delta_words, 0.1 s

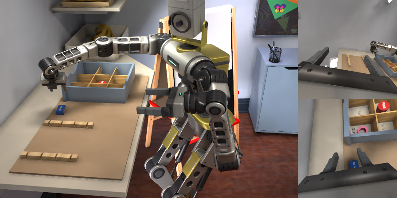R -459 745 1487, -2 82 57, 100 0 4, 58. L -16 490 889, -97 7 21, 22 1 98, 110. Base. Camera 859, -1 48 88, 100 1 0

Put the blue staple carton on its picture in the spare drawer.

R right 1 down 4 near 5 ccw 10 open 21 L right 0 B500500500
